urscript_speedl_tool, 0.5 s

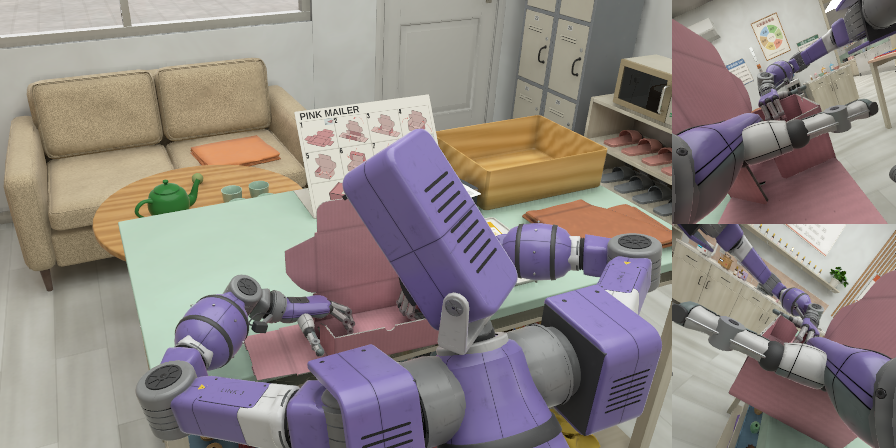R 153 852 1095, -31 94 -15, -91 -34 -25, 13, tips 122 1 31, 20 29 95, 3 29 97, -9 33 97. L -11 857 1048, 46 89 -4, -83 41 -38, 56, tips 120 -12 55, 21 -80 126, 1 -86 124, -14 -93 127. Base. Camera 1679, 0 48 88, 100 1 0

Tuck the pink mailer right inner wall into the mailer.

speedl(in_tool([-0.003, -0.006, 0.004, 0.61, 0.17, 0.17]), a=5) # right
rq_move(215) # right
set_thumb([0.000, 0.000, 0.000]) # right
set_index([0.001, 0.013, 0.010]) # right
set_middle([0.000, 0.000, 0.000]) # right
set_ring([0.000, 0.000, 0.000]) # right
speedl(in_tool([0.000, 0.000, 0.000, 0.00, 0.00, 0.00]), a=5) # left
rq_move(146) # left
set_thumb([0.000, 0.000, 0.000]) # left
set_index([0.000, 0.000, 0.000]) # left
set_middle([0.000, 0.000, 0.000]) # left
set_ring([0.000, 0.000, 0.000]) # left
set_base([0.000, 0.000, 0.000])
